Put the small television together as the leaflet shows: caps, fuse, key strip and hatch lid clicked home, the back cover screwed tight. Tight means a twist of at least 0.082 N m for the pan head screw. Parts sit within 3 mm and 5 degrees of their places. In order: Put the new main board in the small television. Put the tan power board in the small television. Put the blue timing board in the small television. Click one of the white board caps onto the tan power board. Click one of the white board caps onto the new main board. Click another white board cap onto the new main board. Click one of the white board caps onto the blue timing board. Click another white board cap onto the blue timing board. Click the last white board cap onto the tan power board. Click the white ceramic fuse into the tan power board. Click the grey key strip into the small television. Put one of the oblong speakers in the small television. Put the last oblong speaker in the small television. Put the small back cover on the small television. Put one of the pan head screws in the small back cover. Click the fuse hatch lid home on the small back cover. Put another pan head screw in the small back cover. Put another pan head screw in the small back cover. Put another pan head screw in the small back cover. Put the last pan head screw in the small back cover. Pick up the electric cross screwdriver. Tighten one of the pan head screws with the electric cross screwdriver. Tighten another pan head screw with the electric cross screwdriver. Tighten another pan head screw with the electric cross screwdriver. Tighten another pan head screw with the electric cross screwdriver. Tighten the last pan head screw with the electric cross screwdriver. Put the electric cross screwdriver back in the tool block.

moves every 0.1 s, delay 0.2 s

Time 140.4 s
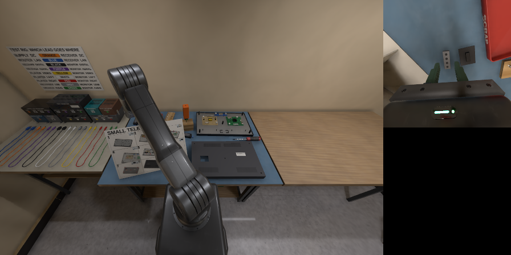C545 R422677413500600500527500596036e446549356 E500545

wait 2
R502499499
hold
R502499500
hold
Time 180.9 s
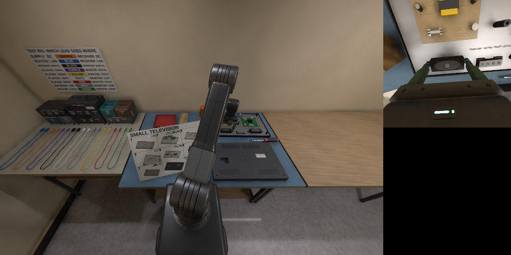C545 R566679424500600500600500496093e529553371 E500545

R478493451500499500500
R475499443
R474500442
R474500442499499500500
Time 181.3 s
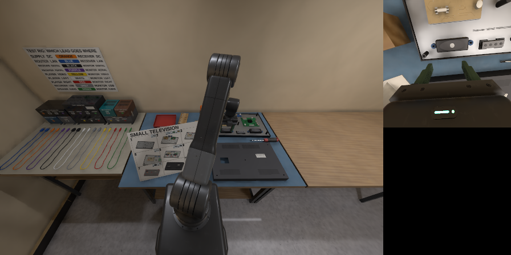C545 R560672410500600500600500497073e525542362 E500545

R474500442
R475501441500499500500
R475501443
R477500449
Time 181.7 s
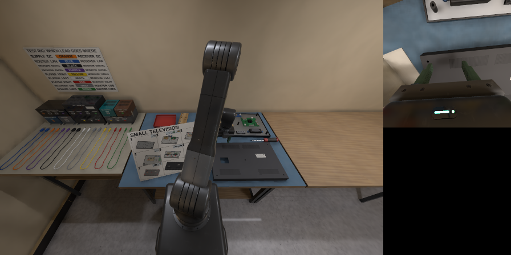C545 R549672385500600500600500498073e520531353 E500545

R481500458499499500500
R487500470
R493500482
R497500492
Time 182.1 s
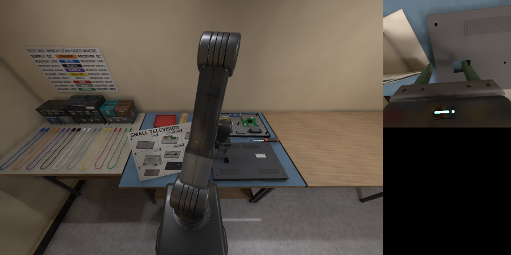C545 R539672363500600500600500499073e516526346 E500545

R499500498
R499500499
hold
hold
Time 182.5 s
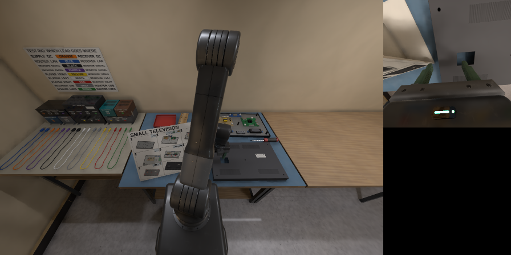C545 R537673358500600500600500500073e515525345 E500545

hold
hold
R500500500
hold
R500500499
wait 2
R501503499
R501507499
R501514499
R500519499
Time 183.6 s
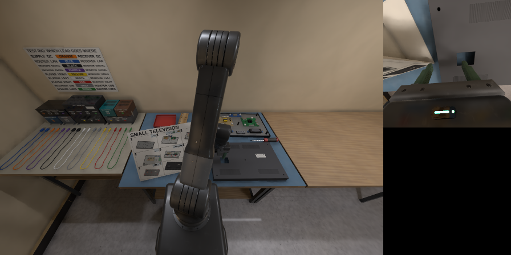C545 R537674358500600500600500500073e516526347 E500545

R500519499
R500516499
R500510499501500500500
R499505500
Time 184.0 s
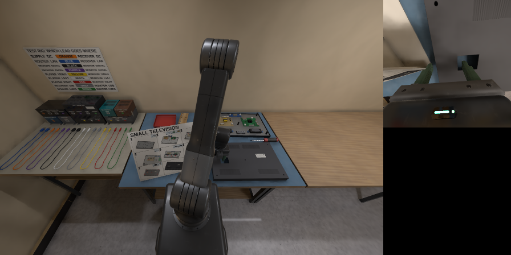C545 R538681358500600499600500500073e519532354 E500545

hold
hold
R500499499500500500460
R500500499500500500460
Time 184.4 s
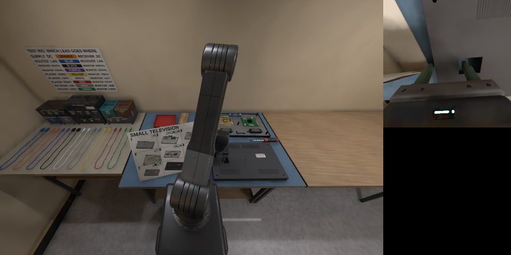C545 R537684358500600500600500500073e520534357 E500545

R500500499500500500460
hold
R499499499500500500460
R499499499500500500490
R499499499500500500490
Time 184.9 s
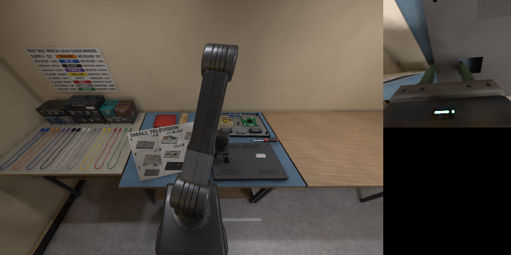C545 R538684358500600500600500500056e520535357 E500545

R500499499500500500490
hold
hold
R499499500
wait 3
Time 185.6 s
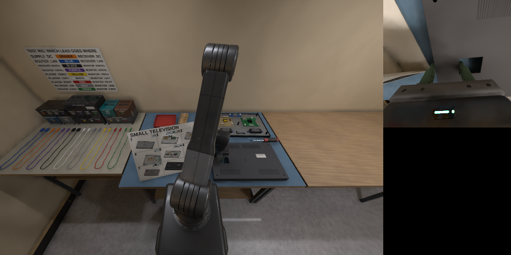C545 R537684358500600500600500499056e520534357 E500545

R500495499
R500490499
R500484499
R501480499
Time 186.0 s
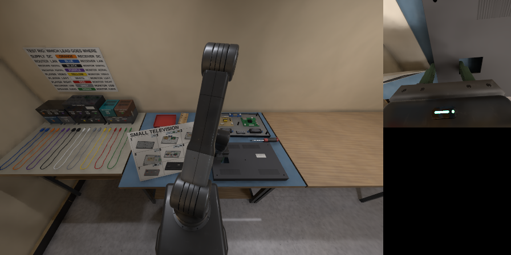C545 R537683358499600500600501500056e520534356 E500545

R501482499
R501487499
R501493499
hold
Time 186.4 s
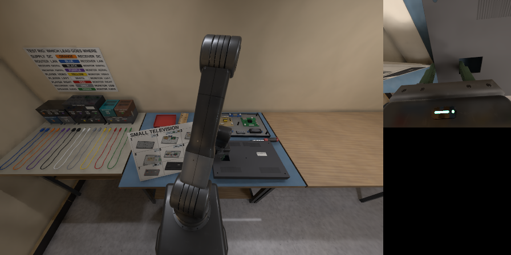C545 R537676358498600500600502500056e518528349 E500545

R501498499500500496500
hold
hold
R502495501501500497500
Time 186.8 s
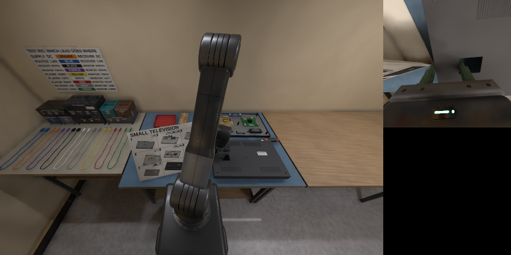C545 R537675358499600500600501500056e517527347 E500545

R503491504
R504485509
R505481514500500496500
R509479521
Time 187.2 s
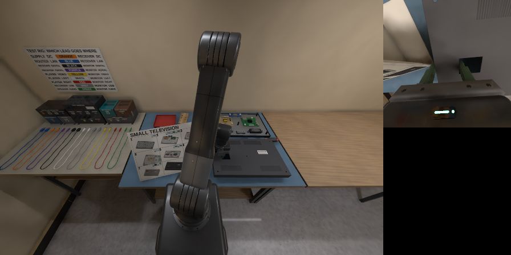C545 R538672360499600500600501499056e516525345 E500545

R513481529
R518487535
R521493539
R522496541
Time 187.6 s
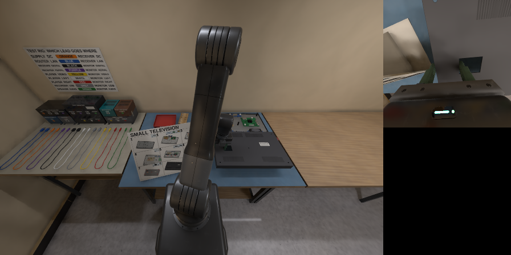C545 R542665371500600500600500499056e515523341 E500545

R521498541501501496500
R518498542
R514497544
R510497545
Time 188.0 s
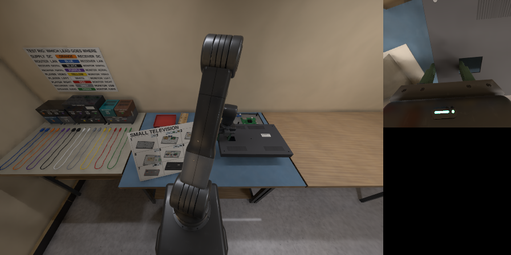C545 R551665389501600500600499498056e519528348 E500545

R505498545
R499498545501501496500
R495498545
R492497545
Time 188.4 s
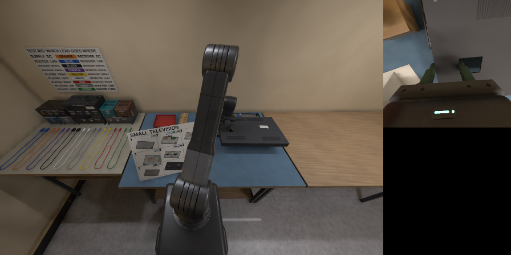C545 R555664409501600500600499498056e520535357 E500545

R491497545
R491498543
R491499540
R493502533501500497500
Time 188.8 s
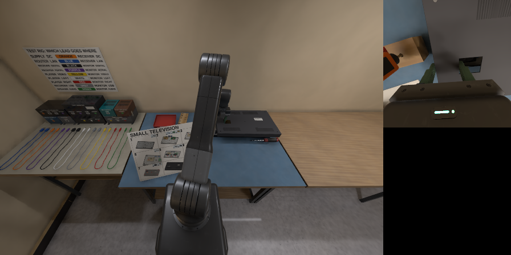C545 R551664430502600500600498497056e518543366 E500545

R496505524
R499506513
R501505507
hold
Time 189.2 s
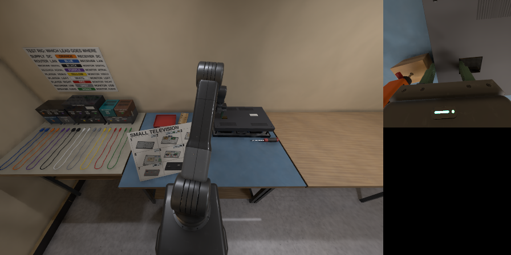C545 R549667443502600500600498498056e516554375 E500545

R501499500500501496500
R500498499
hold
R500499499
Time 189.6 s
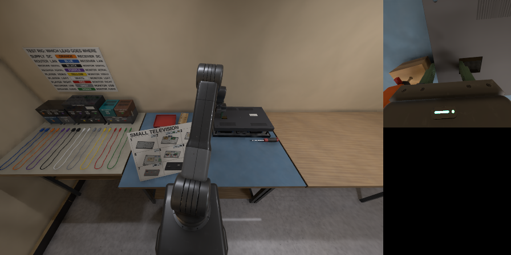C545 R549668444503600500600497496056e516555376 E500545

R501503498500499498500
R501507498
R500512499
R500514499
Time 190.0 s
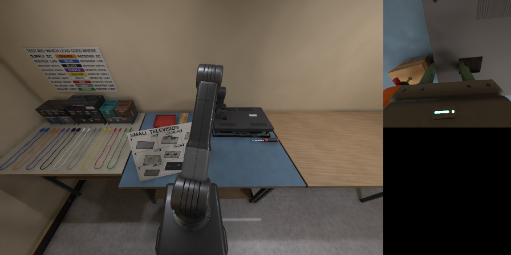C545 R549670444502600500600498498056e517555376 E500545

R500513499
R500509499
R500504499
hold
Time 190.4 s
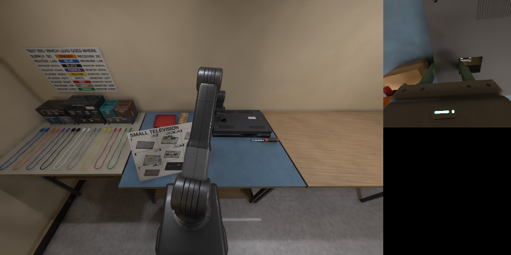C545 R549677444502600500600498498056e517559379 E500545

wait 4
R501497499
hold
R501497499
hold
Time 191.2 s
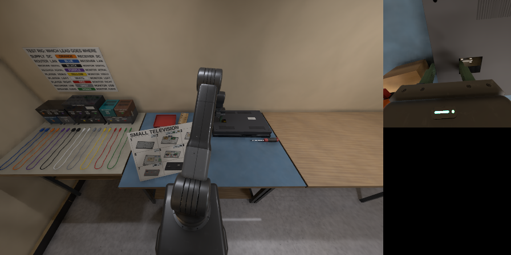C545 R549677444502600500600498498056e517560379 E500545

hold
R500499499
R500501499500501498500
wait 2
R501497499501500497500
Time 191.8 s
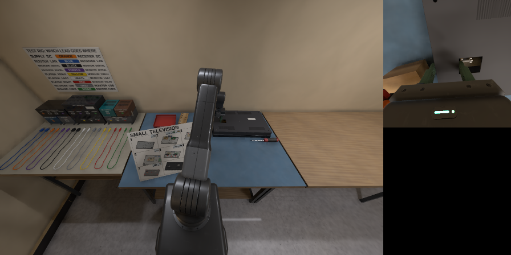C545 R549678444501600500600499497056e517560379 E500545

hold
R500498499
hold
R500500500
R500502500
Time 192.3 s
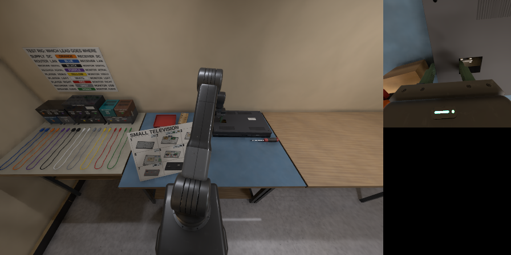C545 R549678444502600500600498497056e517560379 E500545

R500503499
R500503499
R501501499
hold
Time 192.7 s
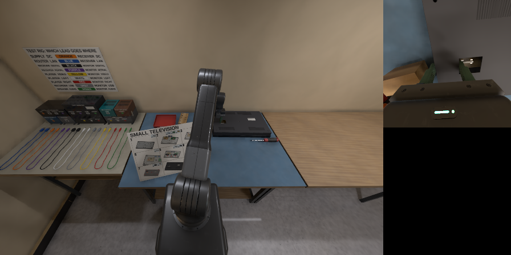C545 R549679444502600501600498497056e517561379 E500545

hold
R500500499500500500514
R500500499500500500509
R500500499500500500500
hold
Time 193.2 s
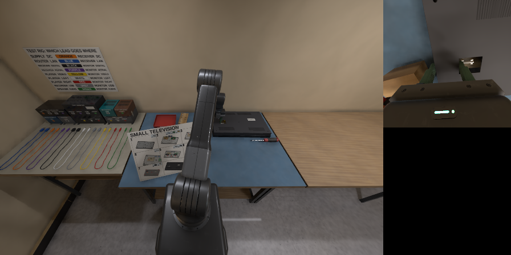C545 R550680444502600500600498497057e518561380 E500545

hold
hold
hold
hold
